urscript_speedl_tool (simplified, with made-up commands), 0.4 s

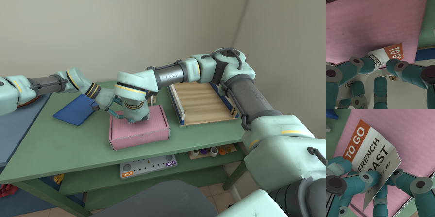R -105 421 396, -10 91 40, 22 41 -89, 0, tips 0 -9 145, 7 3 146, -4 2 146. L -148 431 445, 71 70 5, -34 28 90, 17, tips 0 17 146, 15 -8 147, -14 -8 146. Base. Head -25 43. Camera 542, 0 68 73, 100 0 0

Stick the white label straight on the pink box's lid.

right: speedl(in_tool([0.000, 0.025, 0.023, 0.00, 0.00, 0.00]), a=5)
right: rq_move(255)
right: set_thumb([0.000, 0.000, 0.000])
right: set_index([0.000, 0.000, 0.000])
right: set_middle([0.000, 0.000, 0.000])
left: speedl(in_tool([0.017, 0.011, 0.040, 0.02, 0.01, -0.03]), a=5)
left: rq_move(224)
left: set_thumb([0.000, 0.000, 0.000])
left: set_index([0.000, 0.000, 0.000])
left: set_middle([0.000, 0.000, 0.000])
set_base([0.000, 0.000, 0.000])
set_head([0.00, 0.00])
